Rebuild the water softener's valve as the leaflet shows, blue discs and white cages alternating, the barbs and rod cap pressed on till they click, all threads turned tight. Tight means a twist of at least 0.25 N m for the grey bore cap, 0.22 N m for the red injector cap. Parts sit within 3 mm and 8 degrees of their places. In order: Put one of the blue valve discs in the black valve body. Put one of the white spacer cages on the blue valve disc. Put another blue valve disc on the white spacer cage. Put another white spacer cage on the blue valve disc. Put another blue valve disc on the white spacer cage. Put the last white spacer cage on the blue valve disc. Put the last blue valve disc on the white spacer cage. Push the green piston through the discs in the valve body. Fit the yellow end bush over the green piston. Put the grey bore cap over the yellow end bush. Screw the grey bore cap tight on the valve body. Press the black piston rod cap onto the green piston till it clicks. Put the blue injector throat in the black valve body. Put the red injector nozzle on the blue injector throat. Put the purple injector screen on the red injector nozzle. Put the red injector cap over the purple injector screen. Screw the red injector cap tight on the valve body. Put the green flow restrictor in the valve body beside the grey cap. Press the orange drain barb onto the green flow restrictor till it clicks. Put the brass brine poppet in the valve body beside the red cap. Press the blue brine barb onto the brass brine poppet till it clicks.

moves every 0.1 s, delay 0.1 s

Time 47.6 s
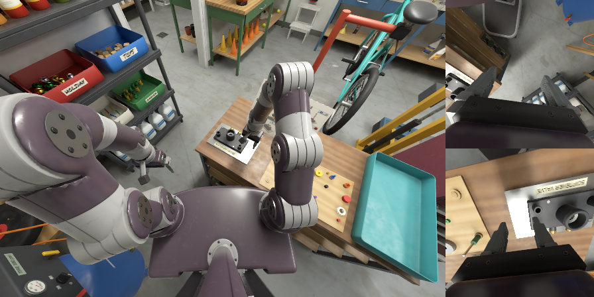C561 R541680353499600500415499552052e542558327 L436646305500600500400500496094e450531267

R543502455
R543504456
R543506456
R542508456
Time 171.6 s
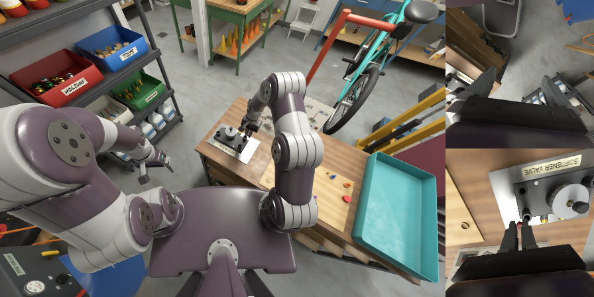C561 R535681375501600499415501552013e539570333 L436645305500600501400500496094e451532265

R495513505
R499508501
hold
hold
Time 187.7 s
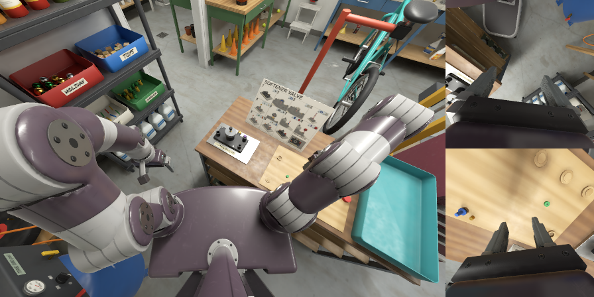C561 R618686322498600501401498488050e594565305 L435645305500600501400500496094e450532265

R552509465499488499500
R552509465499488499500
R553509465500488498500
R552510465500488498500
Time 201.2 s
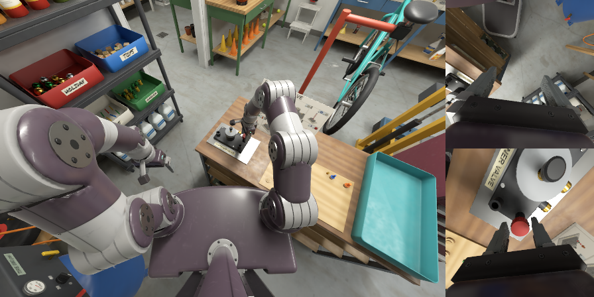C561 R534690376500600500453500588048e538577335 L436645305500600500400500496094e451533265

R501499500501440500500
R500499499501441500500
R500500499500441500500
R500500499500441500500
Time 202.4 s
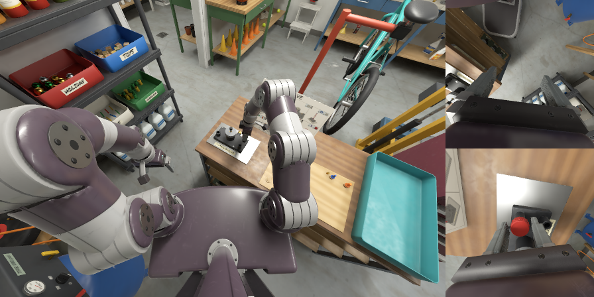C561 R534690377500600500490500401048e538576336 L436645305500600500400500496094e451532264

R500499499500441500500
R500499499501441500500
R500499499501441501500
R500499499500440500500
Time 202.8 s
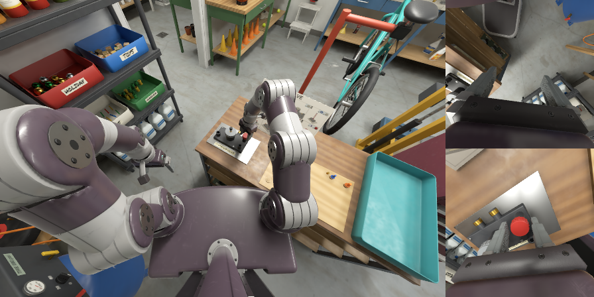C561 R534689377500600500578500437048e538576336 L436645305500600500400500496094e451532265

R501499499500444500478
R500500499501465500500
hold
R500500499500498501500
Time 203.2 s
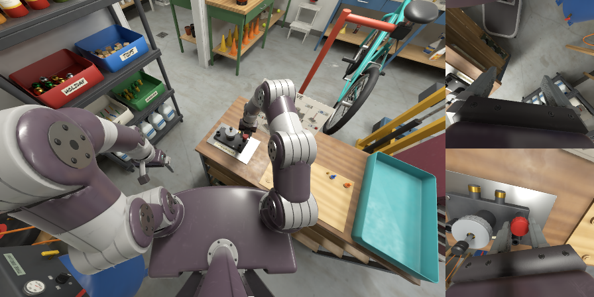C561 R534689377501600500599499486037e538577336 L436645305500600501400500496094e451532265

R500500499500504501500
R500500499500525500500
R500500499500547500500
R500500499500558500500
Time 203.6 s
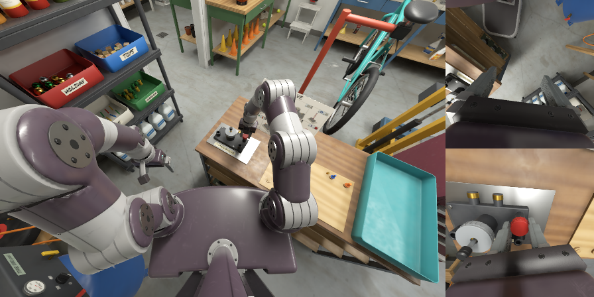C561 R534689377500600500593500462037e538577336 L436645305500600500400500496094e451532265

R500500499500560500500
R500500499500560500500
R500500499499560500500
R500500499499559500500
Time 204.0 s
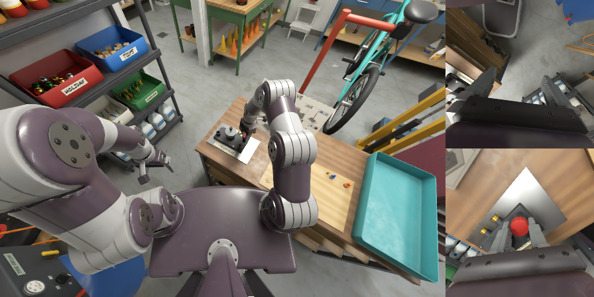C561 R534689377500600500530500405037e538577336 L436645305500600500400500496094e451532265

R500500500499559500500
R500500500499560500500
R500500500499560500500
R500500500499559500500
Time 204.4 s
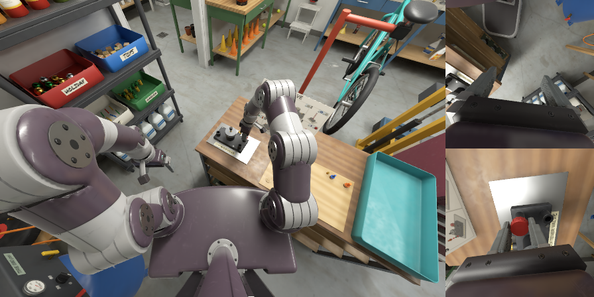C561 R534690377500600500436500423037e538577336 L436645305500600501400500496094e451532265

R500500500499559500500
R500499500499559500500
R500499500500559500500
R500499500500559500500
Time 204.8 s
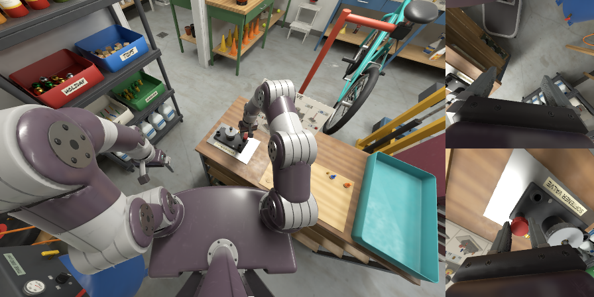C561 R534690377501600500401500489037e538577336 L436645305500600500400500496094e451532265

R500499500500560500500
R500499500500560500500
R500499500500559500500
R500499500500559500500
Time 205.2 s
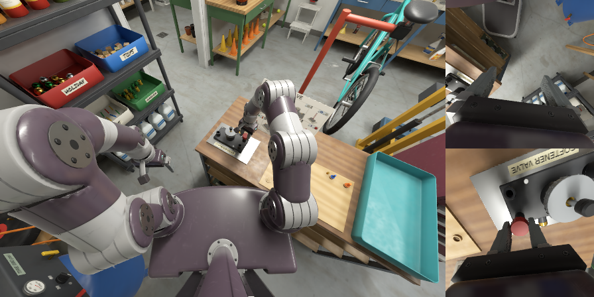C561 R534690377500600500429500570037e538577336 L436645305500600501400500496094e451532265

R500499500500559499500
R501499500500559499500
R501499500499559500500
R500499500499559500500
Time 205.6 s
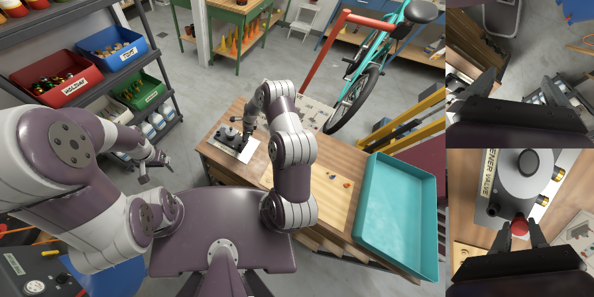C561 R534690377500600500520500598037e538577336 L436645305500600501400500496094e451532265

R500499499499559500500
R500499499499559500500
R500499499499556500500
R500499499500535500500
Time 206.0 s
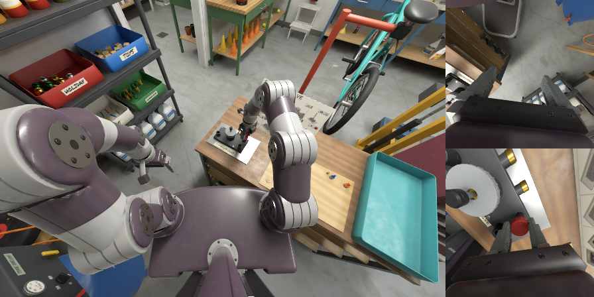C561 R534690377500600500582500557037e538577335 L436645305500600500400500496094e451532265

R500499499500513500500
hold
hold
R500499499500500500511
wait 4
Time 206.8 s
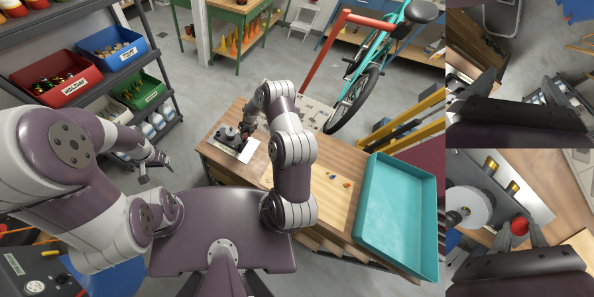C561 R534690377500600500592500538037e538577335 L436645305500600500400500496094e451532265

hold
R500499499500496500500
R501499499500475500500
R501499499500453500500
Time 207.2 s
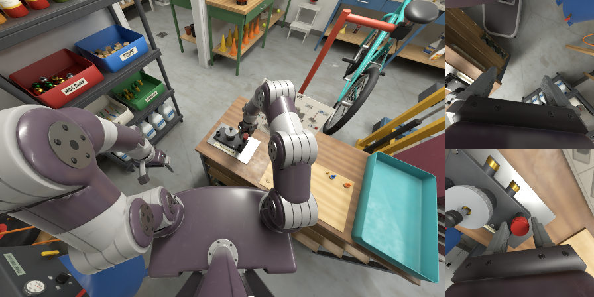C561 R534690377500600500590500544048e538577335 L436645305500600500400500496094e451532265

R500499499500443501500
R500499499500441501500
R500499499501441500500
R500499499501441500500
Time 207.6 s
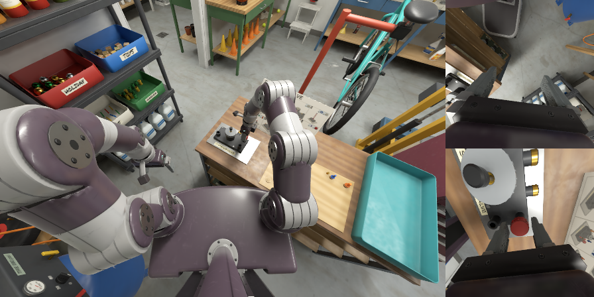C561 R534690377500600500527500596048e538577335 L436645305500600500400500496094e451532265

R500500499500441500500
R501500499500441501500
R501499499500441501500
R500499499500440500500e500498503 Le500500500
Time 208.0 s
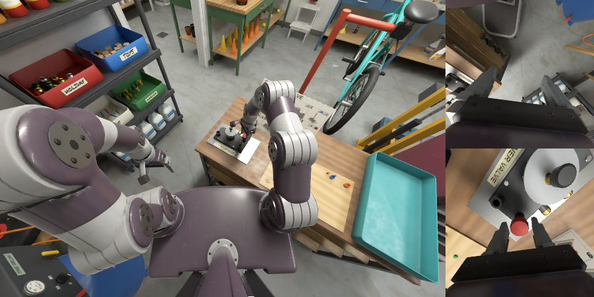C561 R534690377500600500443500582048e538577335 L436645305500600500400500496094e451532265

R500499499500440500500
R500499499500441500500
R500499500501441500500
R500499499501441500500
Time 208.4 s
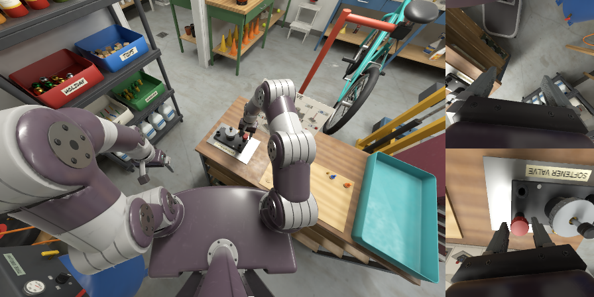C561 R534690377500600500400500508048e538577336 L436645305500600500400500496094e451532265

R501499499500441500500
R501499499500441500500
R500500499500441501500
R500499499500441500500
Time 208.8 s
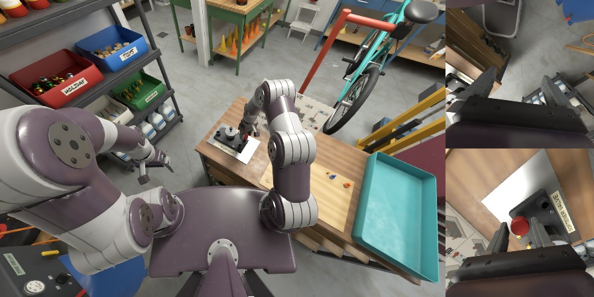C561 R534690377500600500423500436048e538577336 L436645305500600501400500496094e451532265

R500499499501441500500
R500499499501441500500
R501500498500441500500
R501499499500440500500
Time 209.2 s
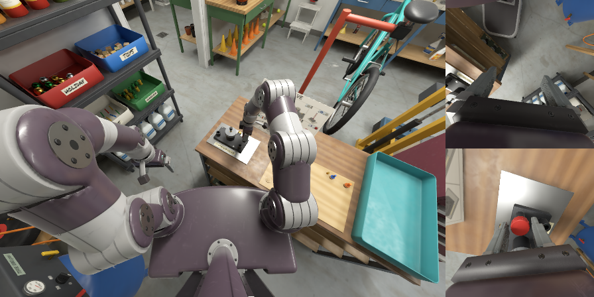C561 R534690377500600500500500400048e538577336 L436645305500600500400500496094e451532265

R500499499500440501500
R500499499501441501500
R500499499501441500500
R500499500501445500478
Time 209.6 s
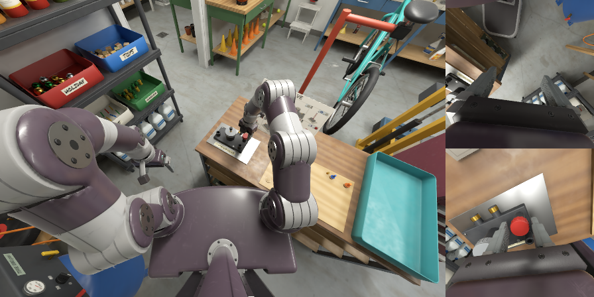C561 R534690377500600500578500437048e538577336 L436645305500600500400500496094e451532265

R500499500500466500500
R500499499500488500500
hold
R500499499500504500500
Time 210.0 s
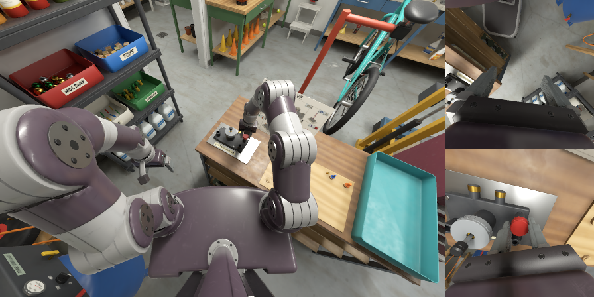C561 R534690377500600500599500485036e538577336 L436645305500600501400500496094e451532265

R500499499500525500500
R500499499500547500500
R500499499500557500500
R500499499500559500500
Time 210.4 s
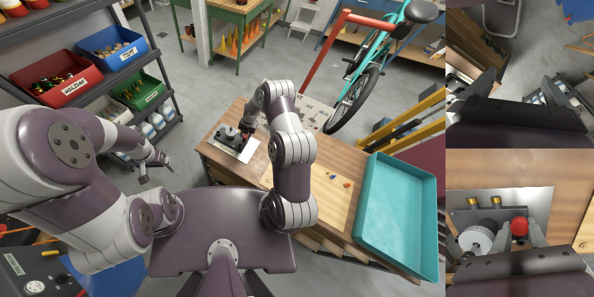C561 R534690377500600500582500442036e538577336 L436645305500600500400500496094e451532265

R500499499500559500500
R500499499500559500500
R500499499499559500500
R500499500499559500500
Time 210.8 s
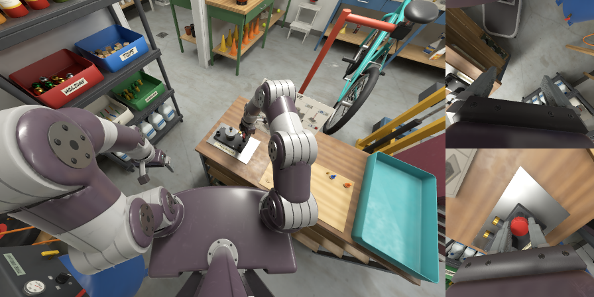C561 R534690377500600500508500400036e538577335 L436645305500600500400500496094e451532265

R500499500499559500500
R500499500499560500500
R500499500499560500500
R500499500499559500500
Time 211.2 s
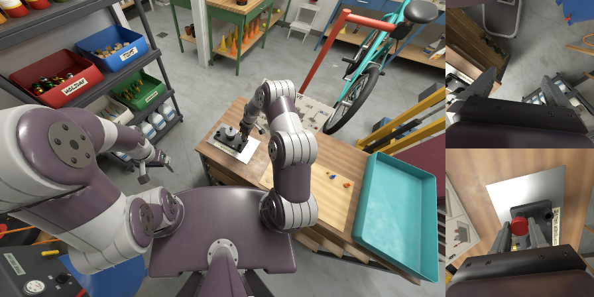C561 R534690377500600501436501423036e538577336 L436645305500600501400500496094e451532265

R500499500499559500500
R500499500500559501500
R500499500500559501500
R500499500500560500500
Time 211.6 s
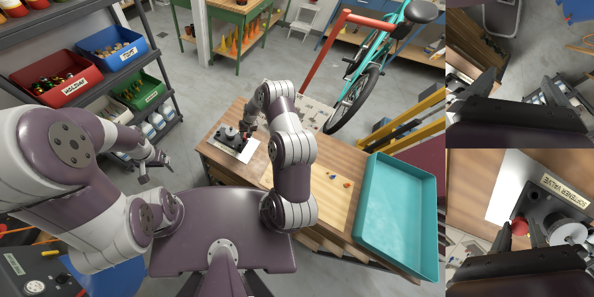C561 R534690377501600500400501501036e538577336 L436645305500600500400500496094e451532265

R500499500500560500500
R500499500500559500500
R500499500500559500500
R500499500500559500500
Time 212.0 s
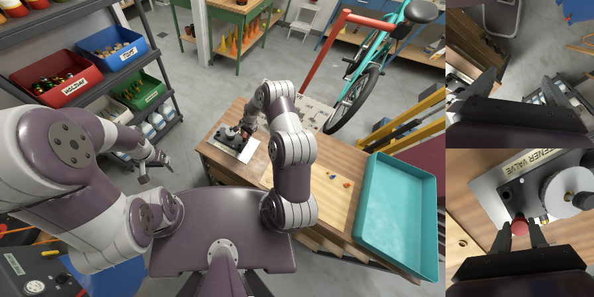C561 R534690377500600500437500578036e538577336 L436645305500600501400500496094e451532265

R500499500500560500500
R500499500500560500500
R500499500499559500500
R500499499499559500500
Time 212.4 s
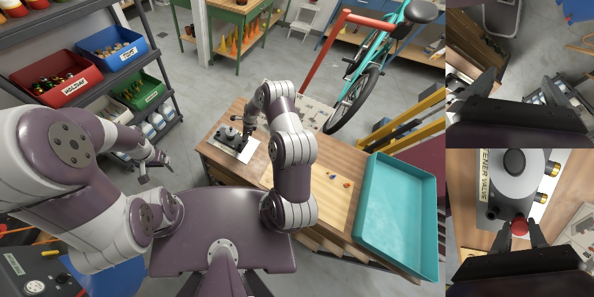C561 R534690377500600500531500595036e538577336 L436645305500600501400500496094e451532265

R500499499499559500500
R500499499499555500500
R500499499499535500500
hold
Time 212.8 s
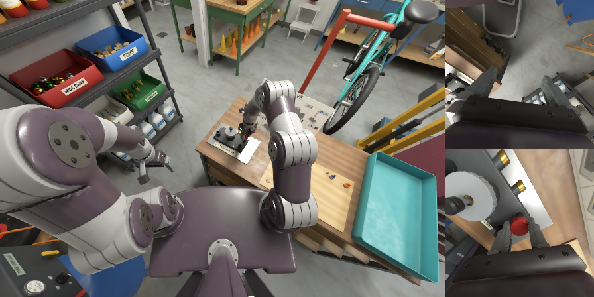C561 R534690377500600500590500543036e538577335 L436645305500600500400500496094e451532265

R500499499500502500500
hold
hold
R500499499500500500512
hold
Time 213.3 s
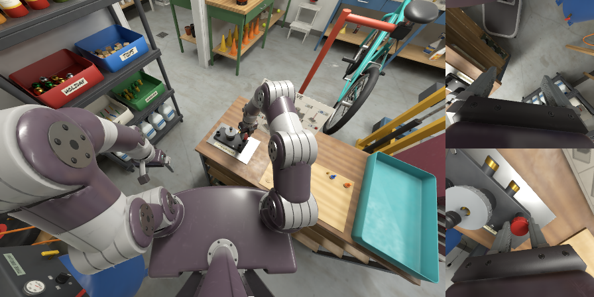C561 R534690377500600500592500538036e538577335 L436645305500600500400500496094e451532265

hold
hold
R501499499500496500500
R501499499500478500500
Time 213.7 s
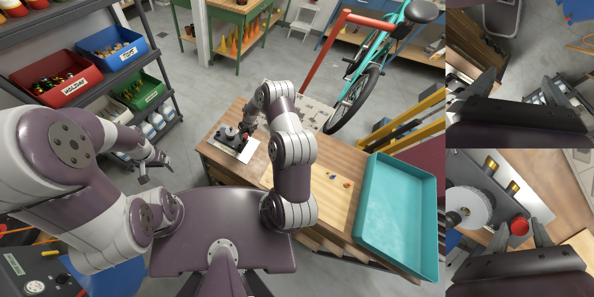C561 R534690377500600500592500539048e538577335 L436645305500600500400500496094e451532265

R500499499500459501500
R500499499500449501500
R500499499501447500500
R500499499501447500500
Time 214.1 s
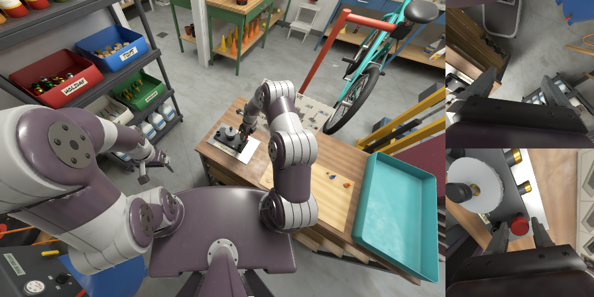C561 R534690377500600500554500584048e538577335 L436645305500600500400500496094e451532265

R500499499500448500500e500498503 Le499500500
R501499499500448500500
R501500499500447501500
R500499499500447501500
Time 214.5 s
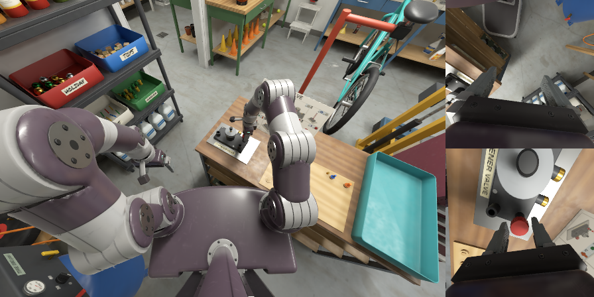C561 R534690377500600500488500599048e538577336 L436645305500600501400500496094e451532265

R500499499500447500500
R500499499501447500500
R500499499500448500500
R500499499500448500500
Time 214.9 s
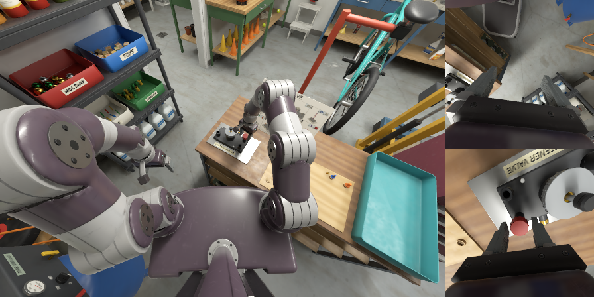C561 R534690377500600500421500561048e538577336 L436645305500600500400500496094e451532265

R500500499500447500500
R501499499500447500500
R501499499500451500478
R500499499501469500500
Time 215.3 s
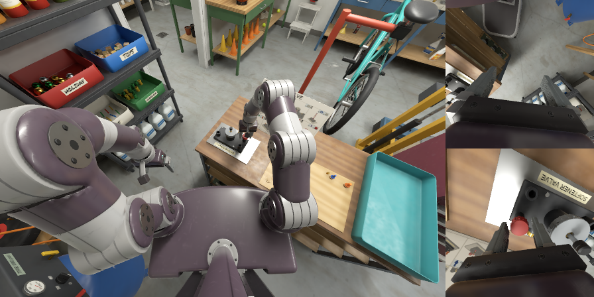C561 R534690377500600500401500488048e538577336 L436645305500600500400500496094e451532265

hold
R500500499500499500500
R500500499500504500500
R500500499500521500500
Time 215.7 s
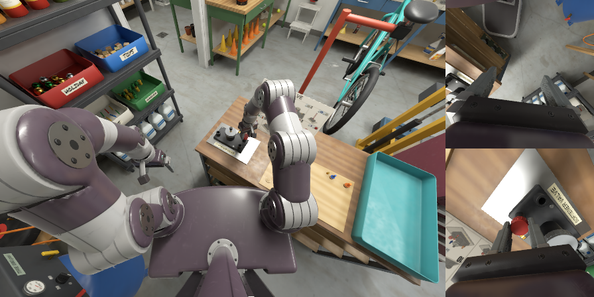C561 R534690377500600500408500461036e538577336 L436645305500600501400500496094e451532265

R500500499500541500500
R500500499500550500500
R500500499500551500500
R500500499499552500500
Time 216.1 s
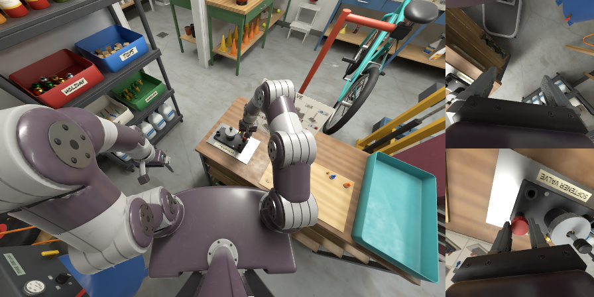C561 R534690377500600500402500519036e538577336 L436645305500600500400500496094e450532265

R500500499499552500500
R500500499500551500500
R500500499500551500500
R500500499500552500500
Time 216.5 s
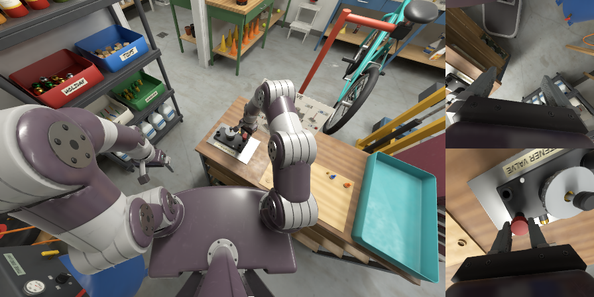C561 R534690377500600500435500576036e538577336 L436645305500600500400500496094e450532265

R500500499499552500500
R500500499499551500500
R500500499499549500500
R500499500499538500500
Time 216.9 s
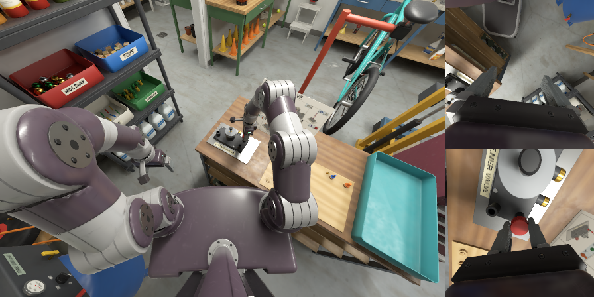C561 R534690377500600501515500599036e538577336 L436645305500600501400500496094e451532265

R500499500499526500500
R500499500499514500500
hold
hold
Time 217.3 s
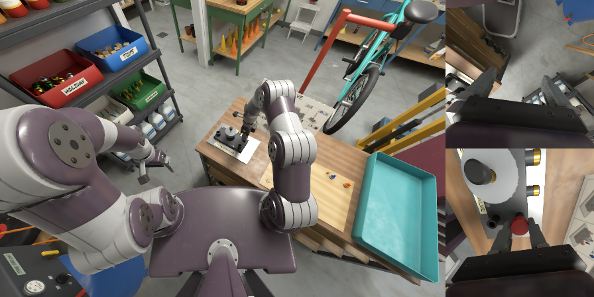C561 R534690377500600500545500589036e538577336 L436645305500600501400500496094e451532265

R500499500500501500511
hold
hold
hold
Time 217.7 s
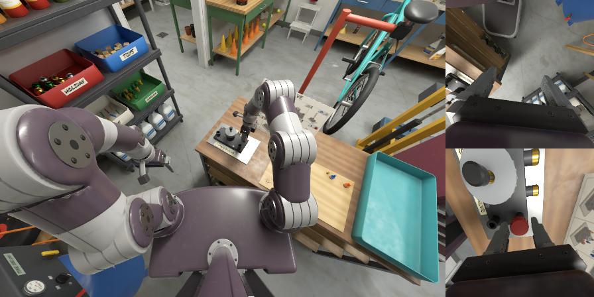C561 R534690377500600500546500589047e538577336 L436645305500600500400500496094e451532265

hold
hold
R500493499
R500486499
R501477498500499500500
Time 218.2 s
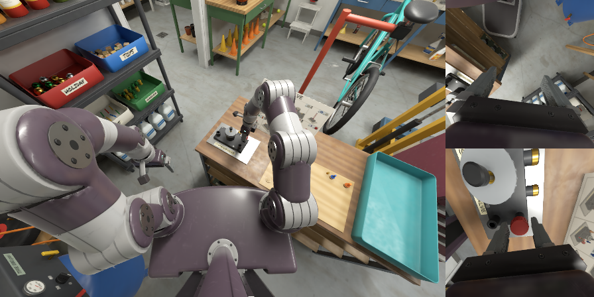C561 R534688377500600500546500589047e538575335 L436645305500600500400500496094e451532265

R503473496500498500481
R506480493500496500500
R511490489500493500500
R519496481500487500500
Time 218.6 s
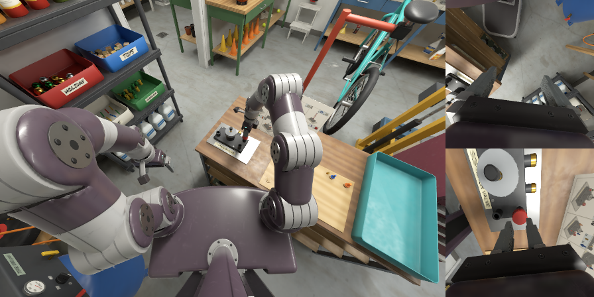C561 R536680375500600500542499591028e540568331 L436645305500600500400500496094e451532265

R527498473500482500500
R536501464500476500500
R542504458499471500500
R544508456499468500500
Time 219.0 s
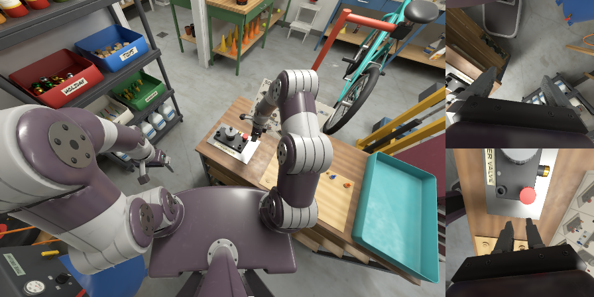C561 R548680363500600501513499599028e549562326 L436645305500600500400500496094e451532265

R544510455500467499500
R544511456500467499500e534499493 Le500500500
R543513456499467499500
R543515456499468499500
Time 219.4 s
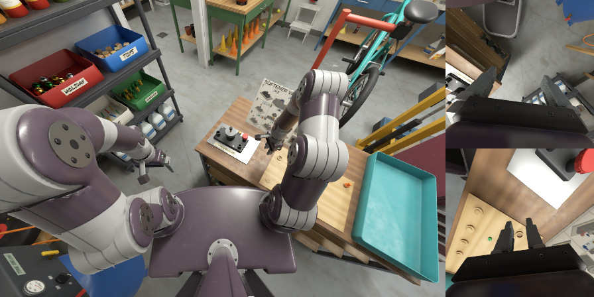C561 R565684347500600501471499596028e560561324 L436645305500600500400500496094e450532265

R543515457500468499500
R541515458500469500500
R538515461500472500500
R530516470500478500500
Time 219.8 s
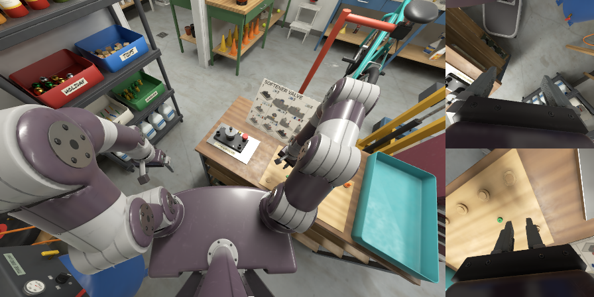C561 R585692326500600500427500568028e582567318 L435645305500600501400500496094e450532265

R522516482500485500500
R513515491499492499500
R506512497
R502506500
